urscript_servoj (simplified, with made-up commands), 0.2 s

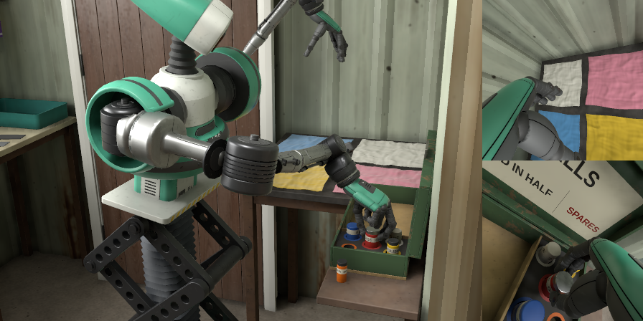R joints 93 11 -102 98 -134 78 -86, 484 91 860, 0 0 -100, 100 4 0, 24, tips 15 28 124, 24 67 125, 6 68 125, -11 43 56, -22 42 51. L joints -66 61 124 106 85 -115 20, 191 590 1172, -15 -13 -98, -76 -62 20, 96, tips 15 12 123, 21 -106 124, 4 -106 125, -13 -107 122, -28 -104 102. Torso joints 237. Base. Camera 770 -1115 1487, -43 83 -34, 89 45 -3
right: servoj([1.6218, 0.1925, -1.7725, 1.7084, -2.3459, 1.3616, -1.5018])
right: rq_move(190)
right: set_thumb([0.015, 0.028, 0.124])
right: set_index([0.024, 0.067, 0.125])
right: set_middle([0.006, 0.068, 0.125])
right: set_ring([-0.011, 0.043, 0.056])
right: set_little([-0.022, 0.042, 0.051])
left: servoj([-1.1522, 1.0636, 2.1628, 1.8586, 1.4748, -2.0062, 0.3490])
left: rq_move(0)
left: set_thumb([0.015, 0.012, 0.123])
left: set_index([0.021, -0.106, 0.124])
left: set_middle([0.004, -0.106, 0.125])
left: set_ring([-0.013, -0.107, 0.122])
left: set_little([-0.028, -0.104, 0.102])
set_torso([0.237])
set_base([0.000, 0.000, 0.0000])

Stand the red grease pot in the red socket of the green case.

right: servoj([1.6143, 0.1902, -1.7802, 1.7029, -2.3556, 1.3537, -1.4973])
right: rq_move(230)
right: set_thumb([0.015, 0.043, 0.120])
right: set_index([0.023, 0.060, 0.123])
right: set_middle([0.005, 0.060, 0.122])
right: set_ring([-0.011, 0.043, 0.055])
right: set_little([-0.022, 0.041, 0.051])
